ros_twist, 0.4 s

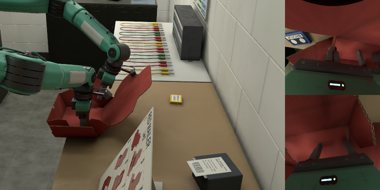R 578 5 15, 0 0 -100, -2 -100 0, 75. L 623 179 59, -36 1 -93, -1 -100 -1, 2. Base. Camera 736 -1268 773, 4 90 -44, 100 -3 4

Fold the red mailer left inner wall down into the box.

right_twist: {linear: {x: 0.000, y: 0.000, z: 0.000}, angular: {x: 0.00, y: 0.00, z: 0.00}}
right_gripper: {position: 0.075}
left_twist: {linear: {x: -0.044, y: 0.003, z: -0.021}, angular: {x: -0.01, y: -0.81, z: -0.01}}
left_gripper: {position: 0.000}
cmd_vel: {linear: {x: 0.000, y: 0.000}, angular: {z: 0.000}}
